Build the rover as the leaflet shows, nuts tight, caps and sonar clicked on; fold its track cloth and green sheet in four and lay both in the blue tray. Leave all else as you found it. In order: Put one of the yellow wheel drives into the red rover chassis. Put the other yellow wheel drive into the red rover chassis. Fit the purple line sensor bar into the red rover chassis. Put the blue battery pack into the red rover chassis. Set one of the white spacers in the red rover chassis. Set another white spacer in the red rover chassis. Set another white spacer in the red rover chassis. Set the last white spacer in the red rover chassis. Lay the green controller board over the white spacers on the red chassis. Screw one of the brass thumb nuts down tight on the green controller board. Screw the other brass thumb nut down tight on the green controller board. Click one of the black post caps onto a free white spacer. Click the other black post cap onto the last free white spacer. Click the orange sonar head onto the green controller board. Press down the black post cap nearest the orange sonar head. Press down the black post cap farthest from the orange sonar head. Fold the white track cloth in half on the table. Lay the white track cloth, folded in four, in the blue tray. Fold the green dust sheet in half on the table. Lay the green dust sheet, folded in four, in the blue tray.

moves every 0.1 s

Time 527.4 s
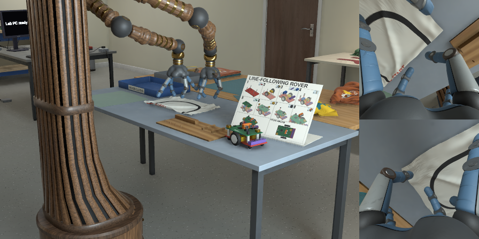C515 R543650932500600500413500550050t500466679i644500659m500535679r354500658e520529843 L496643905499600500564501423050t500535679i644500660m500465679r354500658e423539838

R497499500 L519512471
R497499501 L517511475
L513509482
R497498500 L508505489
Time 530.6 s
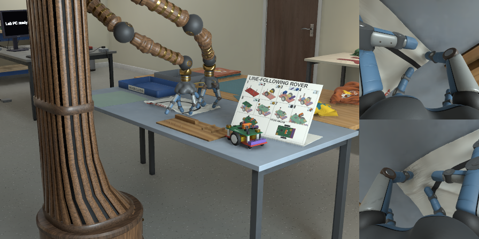C515 R541664931499600500412499548049t500466679i651500653m500535679r354500658e514537847 L507665896501600500565500424050t500535678i648500656m500465679r354500658e425547849

Rt500499500i509503487 Li510501487
Ri508502488 Li509501487
Rt500499500i507502490 Li509501487
Ri505502491 Li508502488
Ri505502492 L501501499500501501500i508502488
Rt500499501i504502492 Li507502489
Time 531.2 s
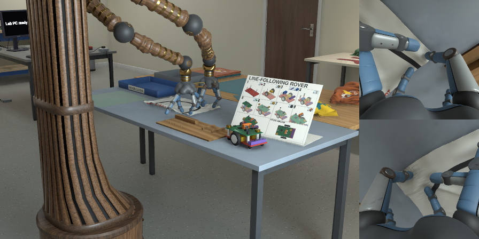C515 R541664931499600500412499548050t500466679i654500649m500535679r354500658e513538848 L507665896501600500565499424049t500534678i652500652m500465679r354500658e425547849

Ri504502493 Lt500501501i507501489
Ri503502493 Li507501489
Ri503502494 Li507501489
R496499500500500499500t500498500i503502494 L500498500500500501500i506502490
R497494499500497499500i503502494 L500493499500498501500i506502490e507494503
R498492498501493498500t500499500i503501494 L500491499500495502500i506502490
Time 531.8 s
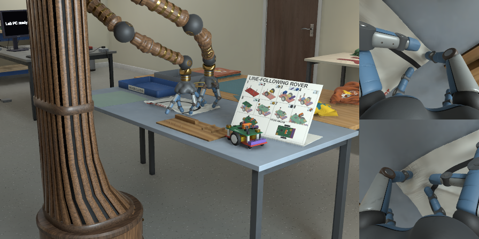C515 R541664931498600499411499546051t500464679i653501650m500535679r354500658e514537847 L507664896501600500567499425050t500535679i653501650m500465679r354500658e425546849

R499493498501490498500t500501500i503500494 L499492499501492501500i505500491
R499497498500491499500i498499502 L498498500501493500500i498499501
R500502499500494500500i495498505 L498502500500496500500i493498507
R500506500500497500500i495498505 L498506500i493499507
